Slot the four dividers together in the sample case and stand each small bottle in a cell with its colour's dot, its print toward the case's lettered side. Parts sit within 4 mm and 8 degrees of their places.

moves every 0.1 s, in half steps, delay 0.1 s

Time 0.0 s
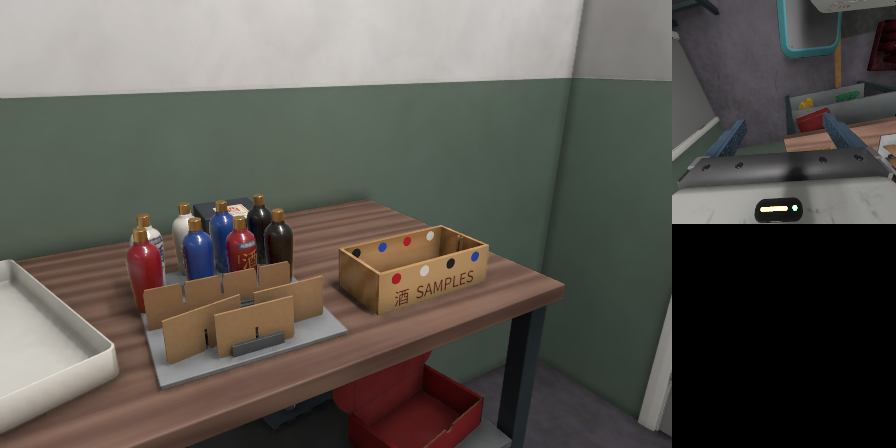C519 R612525377500600501409500459110e596432292

hold
B503500501
B512500505
B523500510
B532501516
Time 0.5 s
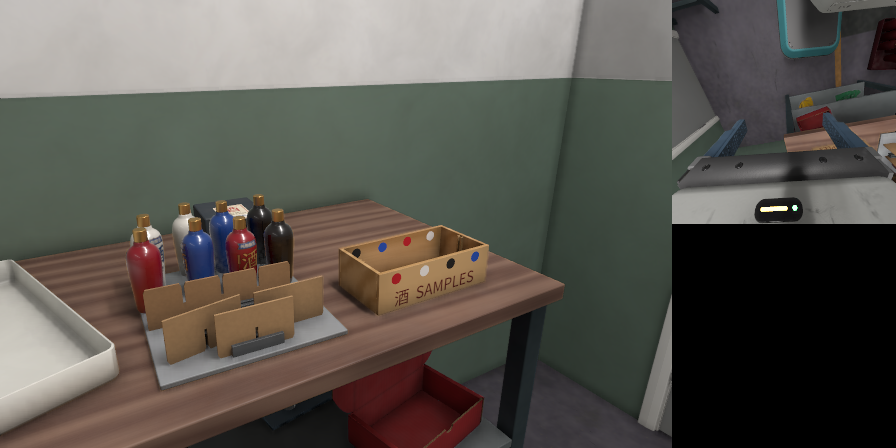C519 R610525379499600501409500459110e595432294

B539501522
B545501526
R498500501 B547501527
B544501527
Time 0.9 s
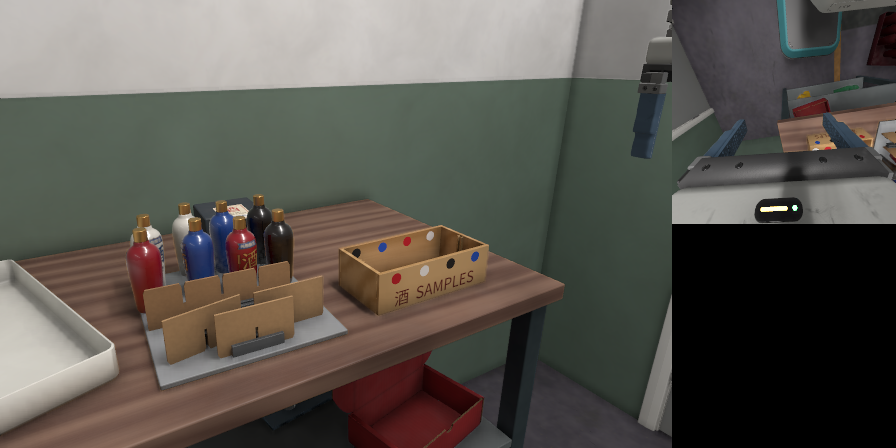C519 R598525396499600501410500455110e587432308

B538502525
B530502521
B520503514
hold
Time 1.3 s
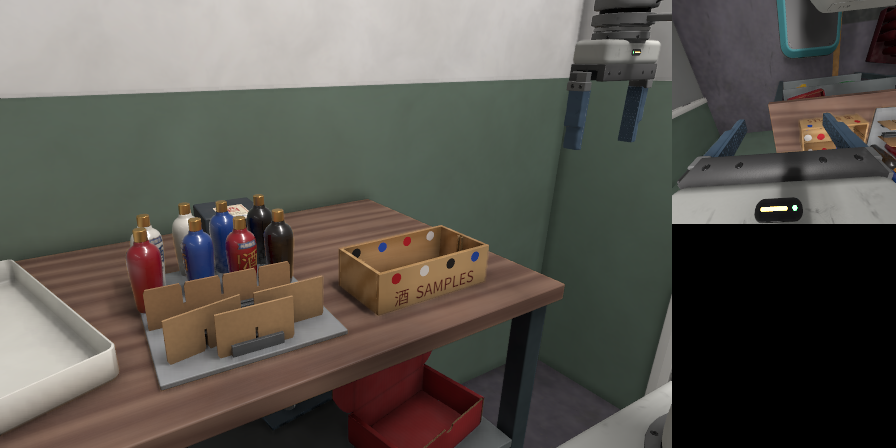C519 R586525410500600500413500450110e579432323

R503498497
hold
hold
hold
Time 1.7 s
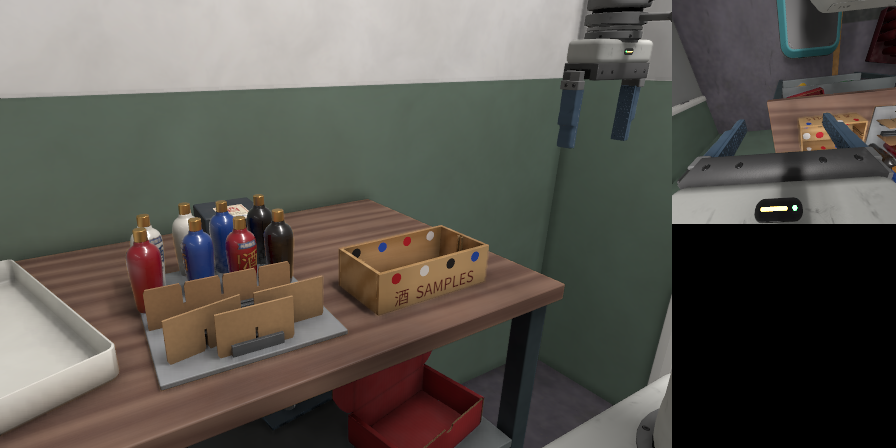C519 R585525411500600501413500450110e578432325

hold
R482492497500500500460 B500500500
R461486498500496500460
R433492494500488500460
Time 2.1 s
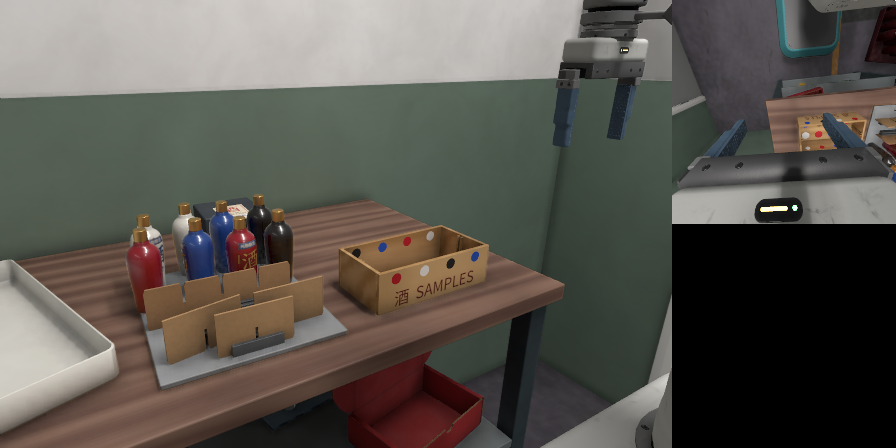C519 R582524411499600500414500450107e578432324

R409502492500480500460
R394512490500474500460
R389516490500470500460
R389518490501464502460
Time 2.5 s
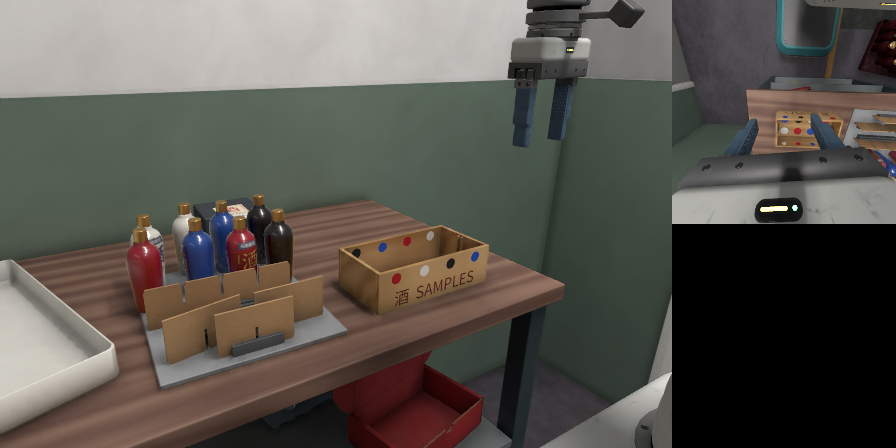C519 R563525409500600501422500437071e576432323

R389518490499462503460
R387518490498458501465
R387518490500456500500
R387518490501454502500
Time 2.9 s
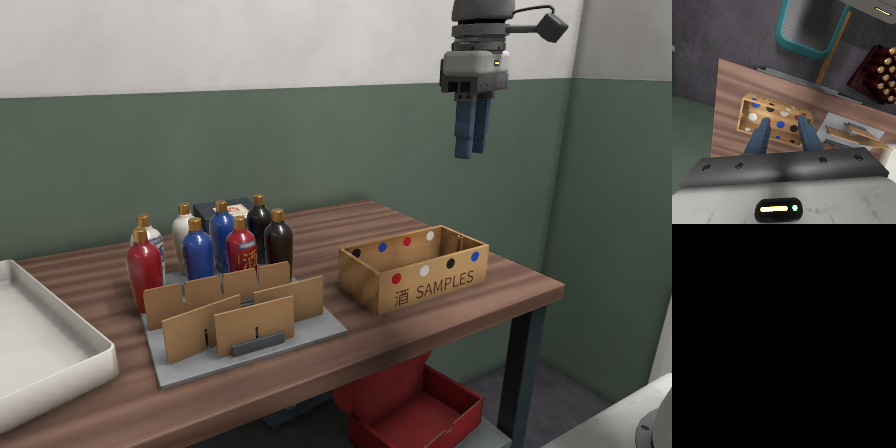C519 R539528406500600500444500417035e573432328

R389518490501454502500
R390518492501454502500
R389518490498454501500
R387518490498452501500
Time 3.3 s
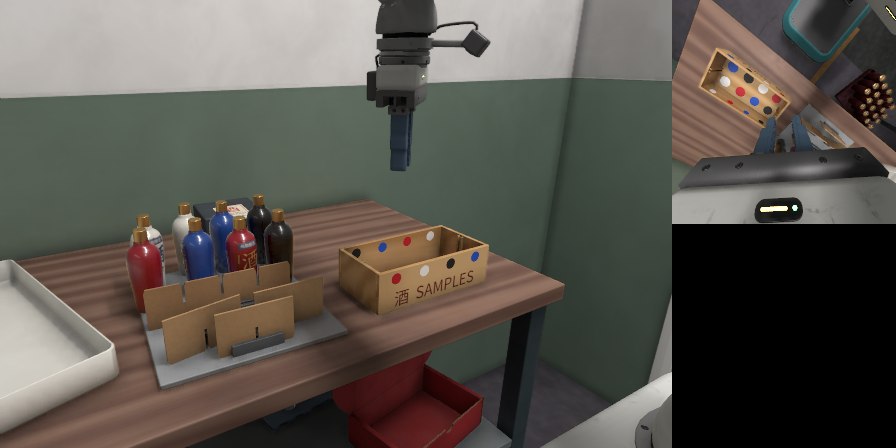C519 R515532404500600500474501403022e565434334

R387518490501454502500
R389518490501456502500
R389518490501456502500
R388520492500458500500
